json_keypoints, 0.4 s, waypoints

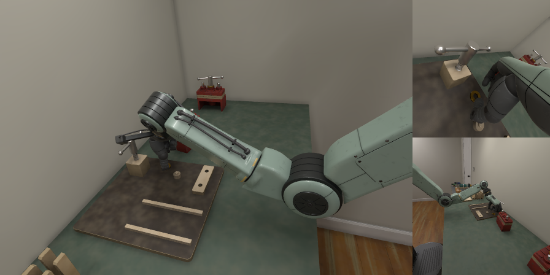R 743 -145 861, 2 -3 -100, 53 -85 3, 22, tips 23 27 129, 23 84 130, 8 53 89, -13 49 79. Base. Camera 398 342 1302, 31 -78 -54, -94 -32 -9
{"arm": {"points": [741.2, -141.6, 980.8, 732.1, -127.2, 860.2, 754.3, -162.5, 861.5], "thumb": [22.6, 27.4, 128.6], "index": [22.6, 83.9, 130.0], "middle": [7.5, 52.5, 89.3], "ring": [-13.4, 48.8, 79.1]}, "base": [0.0, 0.0, 0.000]}

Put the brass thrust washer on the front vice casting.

{"arm": {"points": [743.0, -141.3, 969.8, 733.6, -126.6, 849.2, 756.2, -162.4, 850.5], "thumb": [22.1, 27.9, 128.7], "index": [22.5, 85.4, 130.1], "middle": [7.5, 52.1, 90.0], "ring": [-13.4, 49.1, 79.6]}, "base": [-0.1, 0.0, 0.000]}
